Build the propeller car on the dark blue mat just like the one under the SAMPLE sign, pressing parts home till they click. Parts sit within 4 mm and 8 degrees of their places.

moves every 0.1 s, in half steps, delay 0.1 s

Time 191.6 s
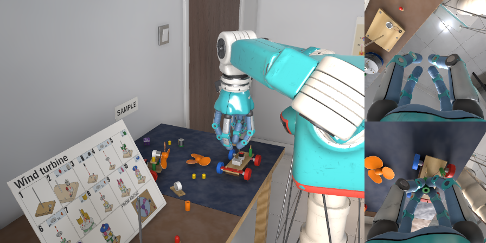C522 R547636575500600500554500416007t500491623i511500622m500511623r491500622e576575641 L523588444500600500548500588018t500516623i516500624m500484623r484500624e549539376

R502516501498500499500
R503532500
R503532500498500499500
R503524500
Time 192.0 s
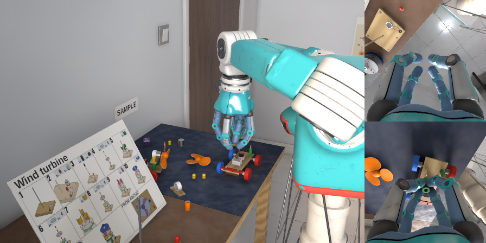C522 R547640575501600499554499416007t500491623i511500622m500511623r491500622e576576641 L523588444500600500548500588018t500516623i516500624m500484623r484500624e549539376

R500520500
R501524498
R503530500
R502536501
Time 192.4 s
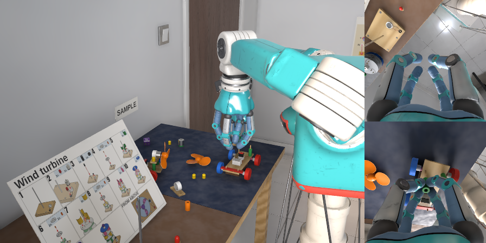C522 R547645575501600499554499416007t500491623i511500622m500511623r491500622e576580640 L523588444500600500548500588018t500516623i516500624m500484623r484500624e549539376

R500538500
R500534500
R501520498
hold
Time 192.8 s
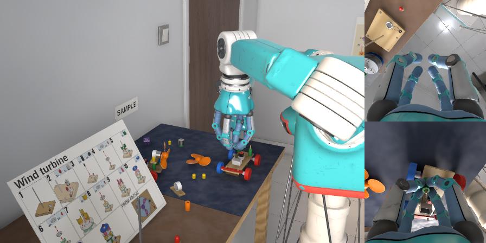C522 R547653575501600499554499416007t500491623i511500622m500511623r491500622e576585640 L523588444500600500548500588018t500516623i516500624m500484623r484500624e549539376

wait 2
Rt500505497i494500497m500492496r506500497
Rt500500499i499500500m500499500r501500500
Rt500498500i501500500m500501500r499500500
R500494500t500497500i503500500m500503500r497500500
R502474501t500497500i504500499m500504499r496500499
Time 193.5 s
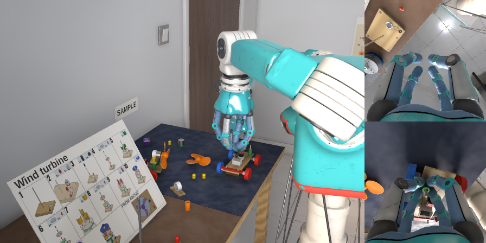C522 R547654575501600499554499416010t500489623i513500623m500512624r489500623e576586640 L523588444500600500548500588018t500516623i516500624m500484623r484500624e549539376

R500452500t500492500i508500500m500508499r492500500
R492440491500502500500t500485500i516500500m500515499r484500500
R481440482500508500500t500478500i523500501m500522500r477500501
R459454461500516500500t500476500i524500501m500524501r475500501
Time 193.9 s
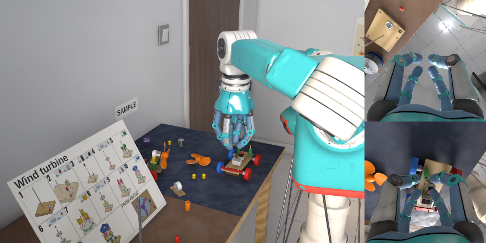C522 R546645574501600499553499415032t500477623i523500623m500522623r479500623e575581640 L523588444500600500548500588018t500516623i516500624m500484623r484500624e549539376

R440472443500524500500i516500500m500518500
R430482435500528500500m500510500
R428486433500528500500
R430490435500528500500
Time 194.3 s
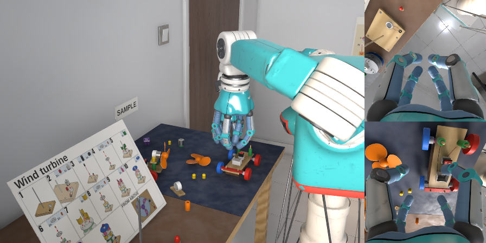C522 R533639562501600499537499407072t500457623i542500623m500542623r458500624e563580631 L523588444500600500548500588018t500516623i516500624m500484623r484500624e549539376

R430494435500528500500i501500500
R428496433500528500500
R430498435502528501500
R430502435502528501500
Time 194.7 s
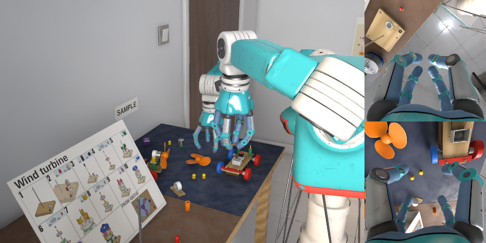C522 R517638548501600499517499401073t500457623i543500623m500543623r457500623e550581615 L523588444500600500548500588018t500516623i516500624m500484623r484500624e549539376

R430510437502528501500e463502418
R433526440502528501500
R436538442500528503500
R440546443499528502500
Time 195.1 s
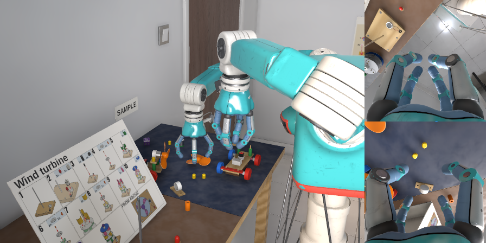C522 R502643535501600500495500400073t500457623i543500623m500543623r457500623e542582597 L523588444500600500548500588018t500516623i516500624m500484623r484500624e549539376

R444546449499526502500
R455540458500522503500
R466530469502516501500
R480514484500510500500
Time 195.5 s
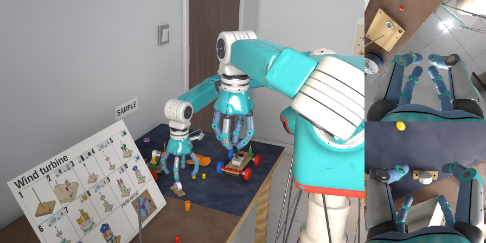C522 R491652524500600500478500402073t500457623i543500623m500543623r457500623e539588579 L523588444500600500548500588018t500516623i516500624m500484623r484500624e549539376

hold
hold
hold
R503516500500500503500t500504500i496500500m500496500r504500500
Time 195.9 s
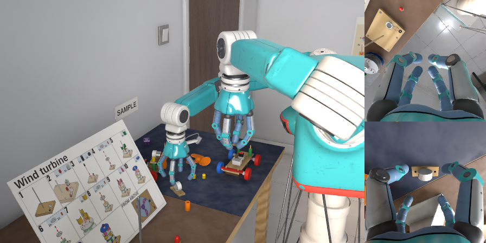C522 R489653523501600500475500403073t500457623i543500623m500543623r457500623e539589574 L523588444500600500548500588018t500516623i516500624m500484623r484500624e549539376

R503534500t500505500i495500500m500495500r505500500
R504540501t500505500i495500500m500495500r505500500
R502538501502498501500t500505500i495500500m500495500r505500500
R502536501t500505500i495500500m500495500r506500500
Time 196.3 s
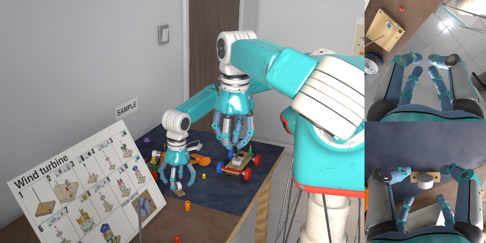C522 R489661523500600500475500403064t500461623i539500623m500539623r461500624e540593573 L523588444500600500548500588018t500516623i516500624m500484623r484500624e549539376

R500532500t500505500i495500500m500495500r506500500
R501520498t500505500i495500500m500495500r506500500
Rt500505500i495500500m500494500r506500500
Rt500505500i495500500m500495500r506500500
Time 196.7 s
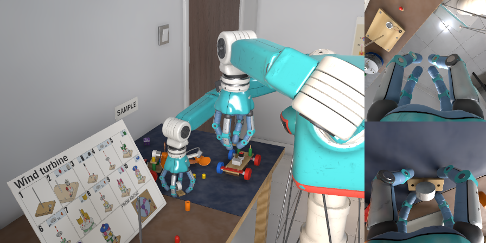C522 R489666523499600501476500403052t500468623i534500623m500533623r467500624e541596571 L523588444500600500548500588018t500516623i516500624m500484623r484500624e549539376

Rt500505500i495500500m500494500r506500500
Rt500505500i495500500m500494500r506500500
Rt500505500i495500500m500494500r506500500
Rt500505500i495500500m500494500r506500500
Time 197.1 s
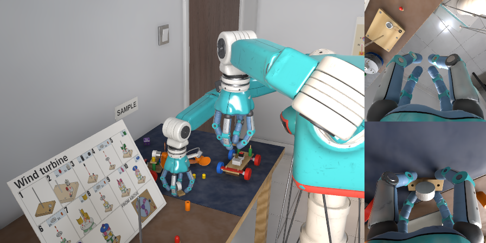C522 R489666523499600500476500403040t500474623i529500623m500527623r472500624e541596571 L523588444500600500548500588018t500516623i516500624m500484623r484500624e549539376

Rt500505500i495500500m500494500r506500500
R502502501498502499500t500501500i495500500m500494500r502500500
Rt500502499i499500500m500498499r503500499
R503502503500500500500t500505498i494500498m500493497r508500497
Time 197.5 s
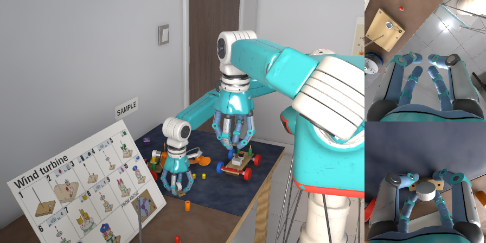C522 R489666523499600500475500403033t500476624i526500624m500523624r475500624e541596571 L523588444500600500548500588018t500516623i516500624m500484623r484500624e549539376

Rt500509497i489500496m500489495r513500495
Rt500511496i487500495m500486494r515500494
Rt500508497i490500497m500489496r512500496
Rt500505498i494500498m500493498r508500498
R503502500t500505498r508500497
Rm500493497
R503484500
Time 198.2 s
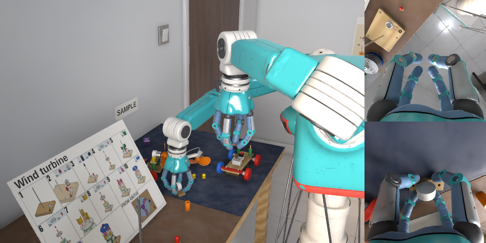C522 R489666523499600500476500403030t500478623i523500623m500521623r477500623e541596572 L523588444500600500548500588018t500516623i516500624m500484623r484500624e549539376

R504462501
R509452508500510500500e493470525
R521456515498524499500t500506498i492500497m500491497r509500497
R528468523498532499500t500506497i490500496m500489496r510500496
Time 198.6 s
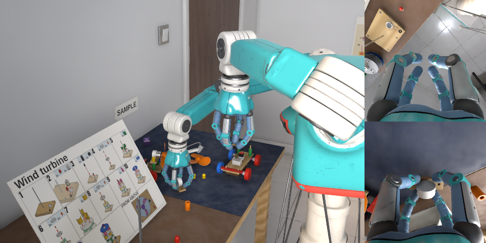C522 R490660524499600500473500404028t500480622i523500623m500521622r479500622e540593575 L523588444500600500548500588018t500516623i516500624m500484623r484500624e549539376

R531480525501536498500t500507497i489500495m500488495r511500495
R532488524501538498500
R533488522500538500500
R534488525500538500500
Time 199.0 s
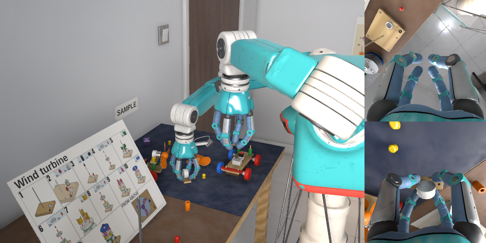C522 R496656529499600500449500414028t500480622i523500623m500521623r479500623e540591585 L523588444500600500548500588018t500516623i516500624m500484623r484500624e549539376

R532488527498538499500
R532488524498538499500
R532488524501538498500
R534488525501538498500e509494536
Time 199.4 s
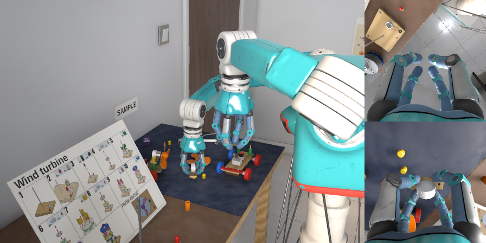C522 R503654534499600500427499432028t500480622i523500623m500521623r479500623e542591594 L523588444500600500548500588018t500516623i516500624m500484623r484500624e549539376

R534488525500538500500e511492537
R532488524498538499500
R532488524498538499500
R532488524501538498500
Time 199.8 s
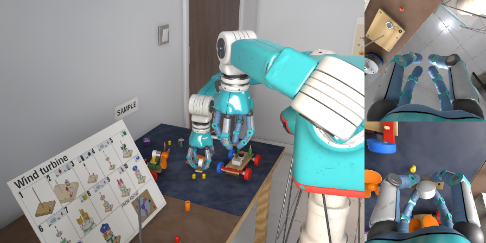C522 R510652540499600500411499455028t500480622i523500623m500521623r479500623e545590602 L523588444500600500548500588018t500516623i516500624m500484623r484500624e549539376

R532488527501538498500
R532488527501536498500
R532488524500536500500
R532488524500538500500
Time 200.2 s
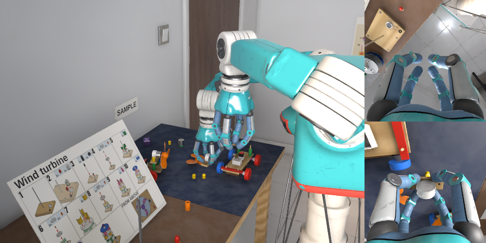C522 R517649545500600500402500482028t500480622i523500623m500521623r479500623e548590609 L523588444500600500548500588018t500516623i516500624m500484623r484500624e549539376

R534488525501538498500
R534488525500538497500
R532488524498538499500
R532488524500538500500
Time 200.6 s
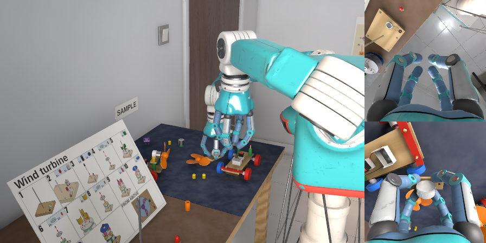C522 R524647550501600500401501510028t500480622i523500623m500521623r479500623e552591616 L523588444500600500548500588018t500516623i516500624m500484623r484500624e549539376

R532488524501538498500
R532488524501538498500
R532488524500538500500
R534488525500536500500
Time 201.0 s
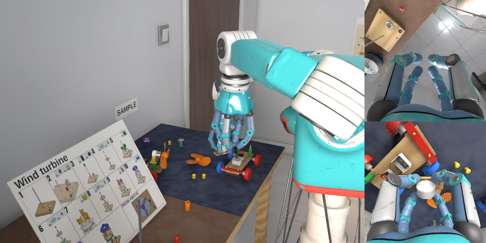C522 R530645556501600500407501538028t500480622i523500623m500521623r479500623e557591622 L523588444500600500548500588018t500516623i516500624m500484623r484500624e549539376

R532488527501536498500
R531488525501538498500
R532488524500538500500
R532488524500538500500e527490527
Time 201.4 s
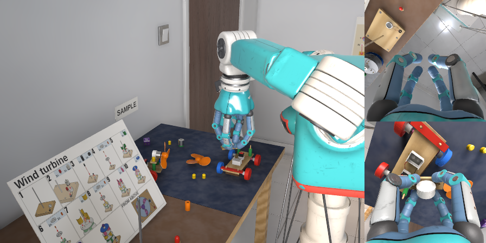C522 R537643561501600500422501562028t500480622i523500623m500521623r479500623e563590628 L523588444500600500548500588018t500516623i516500624m500484623r484500624e549539376

R534488525501538498500
R532488524501538498500
R532488524500538500500
R532488524500536500500
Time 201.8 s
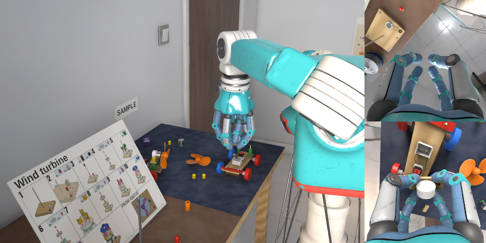C522 R544641566501600500442501582028t500480622i523500623m500521623r479500623e569589634 L523588444500600500548500588018t500516623i516500624m500484623r484500624e549539376

R531490523501534498500
R526492519501530498500
R519492515500522500500
R512494510500514500500
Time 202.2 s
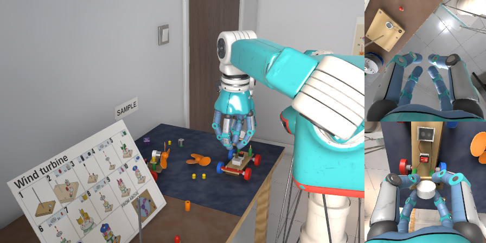C522 R550639571501600500465500594028t500480622i523500623m500521623r479500623e575587639 L523588444500600500548500588018t500516623i516500624m500484623r484500624e549539376

hold
hold
R504512498
R506526499
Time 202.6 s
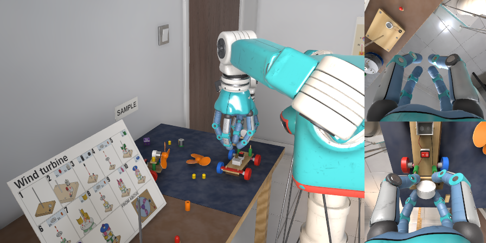C522 R552639572501600500471501596028t500480622i523500623m500521623r479500623e577587640 L523588444500600500548500588018t500516623i516500624m500484623r484500624e549539376

R506526499
R503520500499500502500
R501516498
R500514500
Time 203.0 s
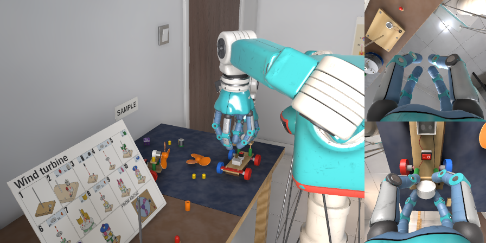C522 R553644572501600500471501596028t500480622i523500623m500521623r479500623e578590640 L523588444500600500548500588018t500516623i516500624m500484623r484500624e549539376

R501516498
R501518498
R503512500
hold
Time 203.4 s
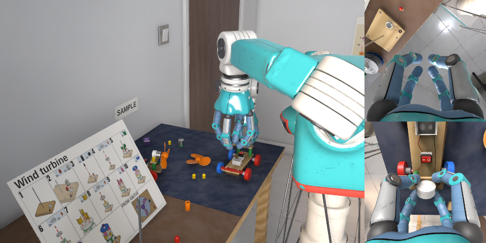C522 R553648572501600499471501596028t500480622i523500623m500521623r479500623e578593640 L523588444500600500548500588018t500516623i516500624m500484623r484500624e549539376

hold
hold
hold
hold
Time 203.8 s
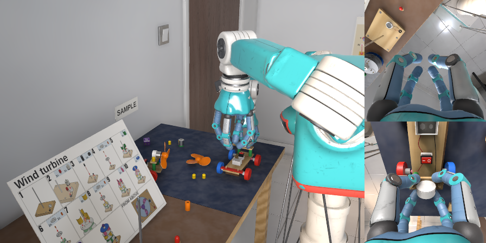C522 R553649572501600499471501596028t500480622i523500623m500521623r479500623e579593640 L523588444500600500548500588018t500516623i516500624m500484623r484500624e549539376

hold
R500498500i490500496m500489495 L498512522500502500500t500507500i506500499m500494500r494500499
Rt500501499i495500498m500496498r504500498 L493528546500504500500t500514500i513500499m500487500r487500499
Rt500494500i503500500m500505500r496500500 L487540567500504500500t500512500
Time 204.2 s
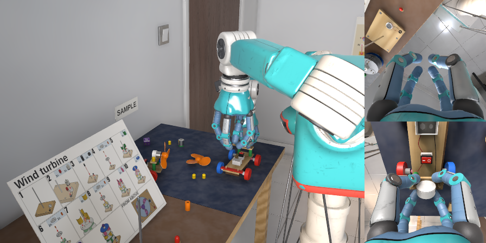C522 R553649572501600499471501596028t500480622i523500623m500521623r479500623e579593640 L523589445500600501548500588021t500517623i517500623m500483623r483500623e547538377

R500494500t500490501i507500501m500509501r491500501 L485546578500506500500m500491500r491500500
R500474500i508500501m500510501 L485550581500506500500
R502452501i505500501 L487552582500506500500e433472588
R502442501500496500500i502500500m500503500r497500500 L486552584502506501500e438480594
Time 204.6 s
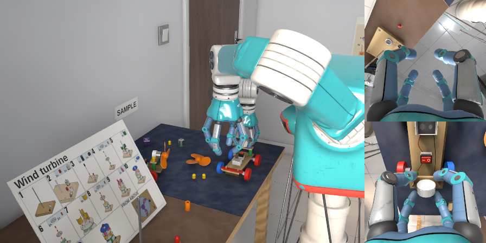C522 R553647572501600499471501596043t500471623i528500623m500527623r473500623e578592640 L519599461500600500552500586044t500529623i528500623m500472623r471500623e534531392

R497442503500490500500 L484550583502506501500e440492596
R491456511500480500500 L484550583502506501500e443504595
R487474515500470500500 L484550583502506501500e448510595
R488484518500466500500 L487550582502506501500e454518597
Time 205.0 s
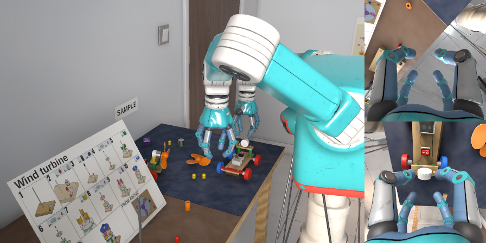C522 R552636574501600500463501593047t500470623i530500623m500530623r470500623e578585641 L516611479500600500556500583045t500529623i529500623m500471623r471500623e520528413

R486486520499464502500 L487550582500506500500e460524596
R486486520499464502500 L485552581500506500500
R486486520502464501500 L484552583502506501500
R485486519502464501500 L484550583502506501500
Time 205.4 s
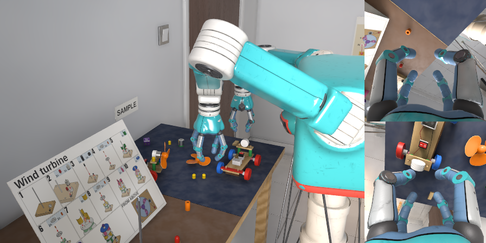C522 R549633578501600499440501580047t500470623i530500623m500530623r470500623e581582643 L513623497500600499559500580045t500529623i529500623m500471623r471500623e511534434

R486486517500464500500 L485550581502506501500
R488486518500466500500 L485550581502506501500
R489488517499468502500 L486550584500506500500
R491490514499474502500 L486550584500506500500e501554584
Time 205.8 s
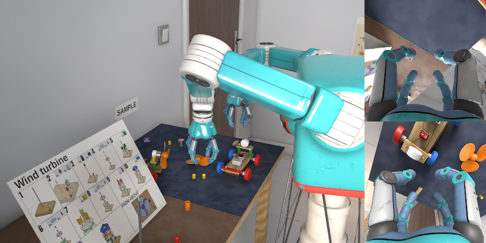C522 R545631582501600500421500562047t500470623i530500623m500530623r470500623e582579644 L509634515500600500563500578045t500529623i529500623m500471623r471500623e507544453

R494492511500480500500 L485550581502506501500
L484550580502506501500
R500496500502496501500 L486548577502506501500
L489540564502506501500
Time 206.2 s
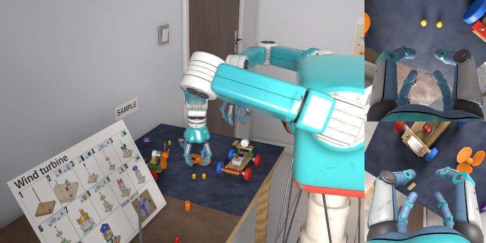C522 R544630584500600500413500549047t500470623i530500623m500530623r470500623e583578644 L506646533501600500566500575045t500529623i529500623m500471623r471500623e508557470

R503498500500500500500 L493528549
R501498498 L497512526500502500500
L499502507
hold
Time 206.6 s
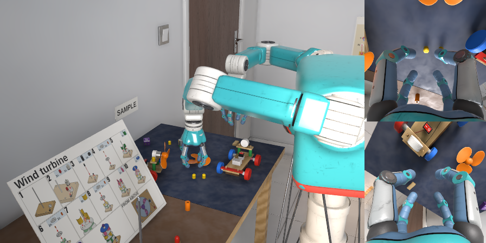C522 R543630584500600500413500549047t500470623i530500623m500530623r470500623e583578644 L504653544501600500568500573045t500529623i529500623m500471623r471500623e512567480

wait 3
L500496500
hold
L501496498
hold
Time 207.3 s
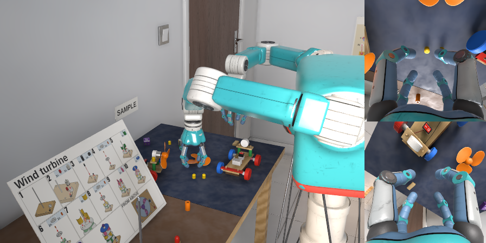C522 R543630584500600500413500549047t500470623i530500623m500530623r470500623e583578644 L504653544501600500569500573045t500529623i529500623m500471623r471500623e511567480

hold
hold
L503514500500500503500t500495500i496500500m500505500r504500500
L506532499
L508540499t500495500i496500500m500505500r504500500
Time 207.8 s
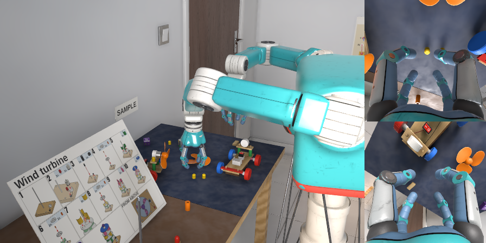C522 R543630584500600500413500549047t500470623i530500623m500530623r470500623e583578644 L504655544500600500569500573041t500527623i528500623m500473623r472500623e512567480

L506540499t500495500i496500500m500505500r504500500
L503538500t500495500i496500500m500505500r504500500
L501532498t500495500i496500500m500505500r504500500
L501518498t500495500i496500500m500505500r504500500
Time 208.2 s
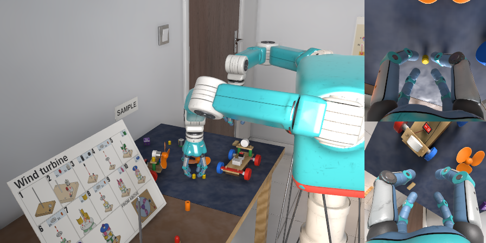C522 R543630584500600500413500549047t500470623i530500623m500530623r470500623e583578644 L505664544500600500569500573029t500520623i523500623m500478623r477500623e512573481

Lt500495500i496500500m500505500r504500500
Lt500495500i496500500m500505500r505500500
Lt500495500i496500500m500506500r505500500
Lt500495500i496500500m500506500r505500500
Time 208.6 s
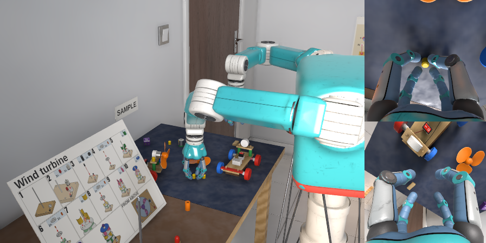C522 R543630584500600500413500549047t500470623i530500623m500530623r470500623e583578644 L504666544500600500569500573017t500514623i519500623m500484623r482500623e512575482

Rt500498501i504500501m500502501r497500501 Lt500495500i496500500m500506500r505500500
Rt500488503i514500502m500512503r486500502 Lt500495500i495500500m500506499r505500500
Rt500473503i540500500m500527503r460500500 Lt500500499i495500500m500501499r505500500
Rt500464500i551500492m500536500r448500492 Lt500501499i495500500r505500500
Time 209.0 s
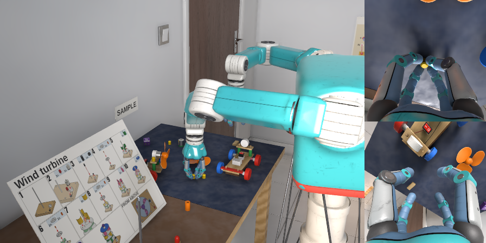C522 R543630584500600500413500549061t500463626i538500625m500537625r462500625e583578644 L504666544499600500569500573009t500510624i514500623m500488624r487500623e512575482

Rt500471497i546500486m500531497r454500486 Li495500500r505500500
Rt500483496i531500485r470500485 Li500500499
Ri516500490 Lt500496498i494500497m500507497r505500497
Ri509500493r491500493 Lr505500496
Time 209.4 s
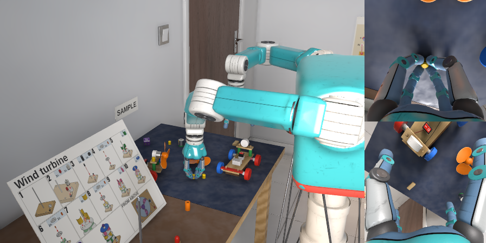C522 R543630584500600500413500549126t500429624i591500613m500571624r410500613e583578644 L504666544500600500569500573011t500512623i513500624m500487623r490500624e512575482

hold
Lt500495498i492500496m500508496r507500496
R493500505500496500500t500509500m500492500 Lt500492496i487500493m500513493r512500493
R476506514500488500500t500513500m500489500 L502498501500502500500t500491496i486500492m500514493r513500493
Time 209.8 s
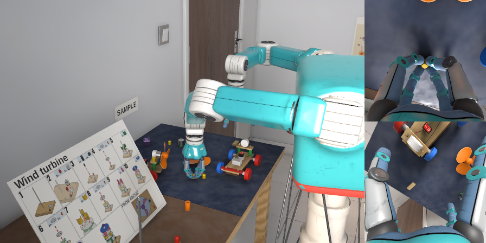C522 R543630584500600500413500549126t500428623i594500611m500572624r404500609e583578644 L504666544500600500569500573008t500510623i512500623m500489623r490500623e512575482

R457514521500478500500t500511500m500489500 Lt500492496
R440520529500472500500t500508499m500490499 L500498500500500500500
R431522534499466502500t500506500m500490499 Li487500493
R428522537500464503500t500505500m500490499 L501496498
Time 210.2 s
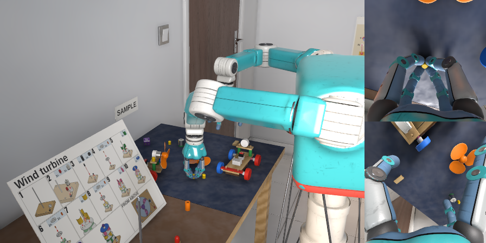C522 R533634590501600500406501533102t500442623i594500611m500557624r404500608e581580643 L504666544500600500569500572008t500510623i511500623m500489623r490500623e512575482

R427522539502464501500t500506500m500489500e473506486
R427524536502464501500t500507500m500488500
R427524536500464503500t500507500m500488500 L501486498
R426522537499464502500t500508500m500488500 L503462500
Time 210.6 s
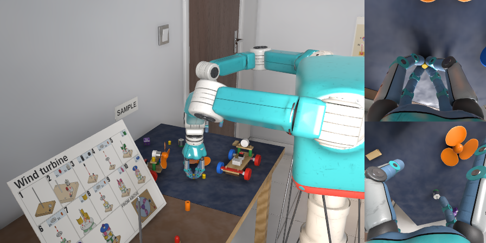C522 R517639598501600500400501507081t500450623i594500611m500544623r404500608e576583640 L504666544500600500569500572008t500510623i511500623m500489623r490500623e512575482

R426522537500464500500t500507500m500488500 L510446485e493448484
R427524536502464501500t500507500m500488500 L517440460m500514492r511500494
R427524536500464503500t500511500m500488500 L524442439
R428524537500464503500t500512500m500488500 L530448429
